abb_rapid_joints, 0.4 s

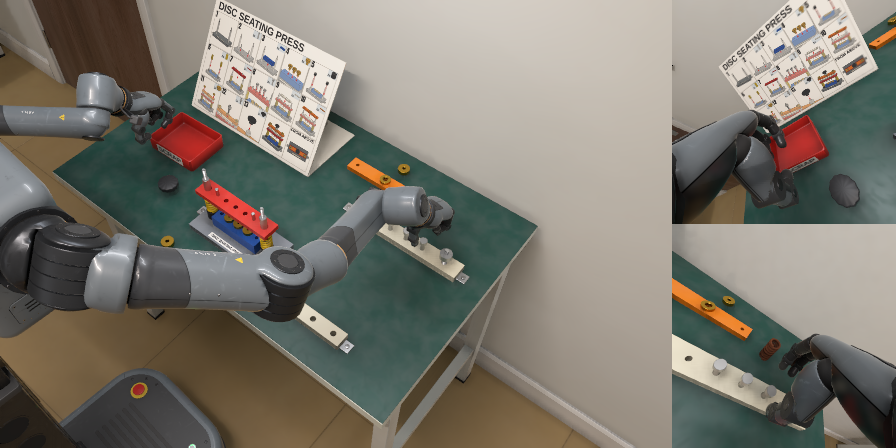R joints 52 49 -69 57 58 -33 35, 737 -362 82, 0 0 -100, 100 -5 0, 51, tips 17 13 124, 27 81 125, 6 80 125, -13 40 67. L joints 2 58 -33 128 13 -74 69, 490 259 144, 0 0 -100, -97 -26 0, 19, tips 17 -22 108, 26 -70 109, 6 -44 75, -13 -40 67. Torso joints 730. Base. Camera -29 -815 1222, 45 42 -79, 69 -73 0
T_ROB_R: MoveAbsJ [52.4,48.6,-68.9,56.6,58.4,-33.2,35.3], vmax, fine, tool0;
T_ROB_R: g_MoveTo 51.3;
T_ROB_R: Set_thumb [16.8,12.8,123.5];
T_ROB_R: Set_index [26.6,80.7,124.6];
T_ROB_R: Set_middle [5.6,80.4,124.6];
T_ROB_R: Set_ring [-13.1,40.2,67.0];
T_ROB_L: MoveAbsJ [2.5,57.7,-32.6,127.9,13.1,-74.2,68.8], vmax, fine, tool0;
T_ROB_L: g_MoveTo 18.7;
T_ROB_L: Set_thumb [17.0,-21.8,107.9];
T_ROB_L: Set_index [26.1,-70.3,109.1];
T_ROB_L: Set_middle [5.6,-43.7,75.1];
T_ROB_L: Set_ring [-13.1,-40.0,66.8];
Set_torso [729.5];
Set_base [0.0,0.0,0.0];

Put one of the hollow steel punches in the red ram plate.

T_ROB_R: MoveAbsJ [51.9,47.1,-69.1,54.8,57.4,-32.4,36.0], vmax, fine, tool0;
T_ROB_R: g_MoveTo 38.0;
T_ROB_R: Set_thumb [16.8,21.3,123.5];
T_ROB_R: Set_index [25.6,72.7,124.6];
T_ROB_R: Set_middle [5.6,71.9,124.6];
T_ROB_R: Set_ring [-13.1,40.2,67.1];
T_ROB_L: MoveAbsJ [2.5,57.7,-32.6,127.8,13.2,-74.2,68.8], vmax, fine, tool0;
T_ROB_L: Set_thumb [17.0,-21.9,107.9];
T_ROB_L: Set_index [26.4,-70.3,109.0];
T_ROB_L: Set_middle [5.6,-43.7,75.2];
T_ROB_L: Set_ring [-13.3,-40.0,66.2];
